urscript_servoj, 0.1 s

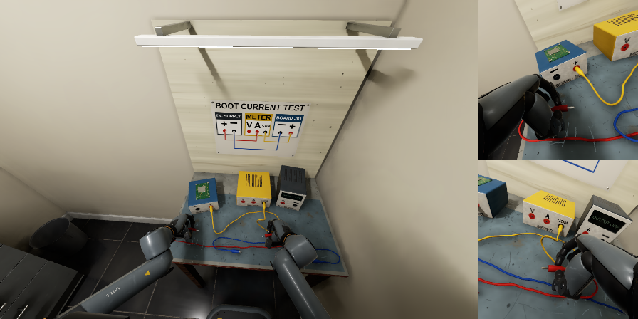R joints -21 15 -33 112 -10 -47 49, 419 -106 36, 4 31 -95, 99 -14 -1, 0, tips 16 33 107, 25 54 109, 6 44 65, -13 41 58. L joints -17 51 -36 114 -6 -38 83, 418 234 36, 7 -30 -95, -96 -27 2, 0, tips 17 -33 107, 25 -55 108, 6 -44 64, -13 -42 57. Torso joints 784. Base. Camera 132 6 744, 73 5 -68, 7 -100 0
servoj([-0.3727, 0.2672, -0.5686, 1.9546, -0.1820, -0.8276, 0.8530]) # right
rq_move(255) # right
set_thumb([0.016, 0.033, 0.107]) # right
set_index([0.025, 0.054, 0.109]) # right
set_middle([0.006, 0.044, 0.065]) # right
set_ring([-0.013, 0.041, 0.058]) # right
servoj([-0.2995, 0.8904, -0.6364, 1.9941, -0.0986, -0.6680, 1.4496]) # left
rq_move(255) # left
set_thumb([0.017, -0.033, 0.107]) # left
set_index([0.025, -0.055, 0.108]) # left
set_middle([0.006, -0.044, 0.064]) # left
set_ring([-0.013, -0.042, 0.057]) # left
set_torso([0.784])
set_base([0.000, 0.000, 0.0000])

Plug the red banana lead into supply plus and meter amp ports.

servoj([-0.3713, 0.2692, -0.5688, 1.9594, -0.1779, -0.8340, 0.8510]) # right
set_thumb([0.018, 0.038, 0.105]) # right
set_index([0.024, 0.048, 0.106]) # right
set_middle([0.006, 0.044, 0.064]) # right
set_ring([-0.013, 0.041, 0.057]) # right
servoj([-0.2996, 0.8958, -0.6365, 2.0025, -0.0933, -0.6733, 1.4493]) # left
set_thumb([0.018, -0.038, 0.105]) # left
set_index([0.025, -0.051, 0.107]) # left
set_middle([0.006, -0.045, 0.064]) # left
